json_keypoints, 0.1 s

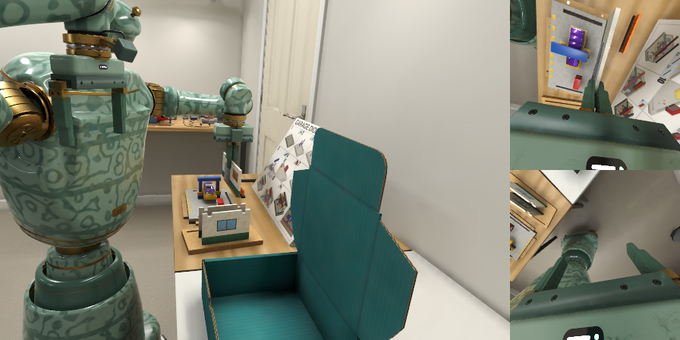R 340 -268 296, 0 0 -100, 0 -100 0, 110. L 427 178 138, -2 -1 -100, 82 57 -2, 4. Base. Camera 745 -716 410, -25 92 -29, 96 28 6
{"right": {"points": [340.0, -268.2, 415.9, 339.9, -203.1, 295.9, 339.9, -333.1, 295.8]}, "left": {"points": [429.3, 178.3, 258.3, 437.1, 184.5, 138.1, 417.4, 170.9, 138.6]}, "base": [0.0, 0.0, 0.000]}

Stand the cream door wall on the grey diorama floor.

{"right": {"points": [340.1, -268.1, 415.8, 340.0, -203.0, 295.8, 340.0, -333.0, 295.8]}, "left": {"points": [427.7, 177.8, 233.4, 435.3, 182.4, 113.3, 418.1, 172.1, 113.5]}, "base": [0.2, -0.1, 0.000]}
